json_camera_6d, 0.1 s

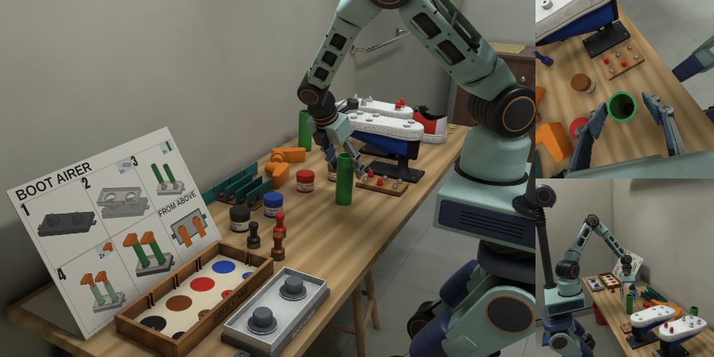R 212 -32 1445, 37 65 66, 68 30 -67, 76. Base. Camera 663, 0 -91 -41
{"arm": {"position": [0.212, -0.032, 1.445], "rotation": [0.634, -0.697, 0.337, 0.681, 0.295, -0.670], "gripper": 0.076}, "base": [0.000, 0.000, 0.000]}

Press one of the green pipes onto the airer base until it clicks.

{"arm": {"position": [0.216, -0.024, 1.453], "rotation": [0.632, -0.696, 0.340, 0.685, 0.295, -0.667], "gripper": 0.076}, "base": [0.000, 0.000, 0.000]}
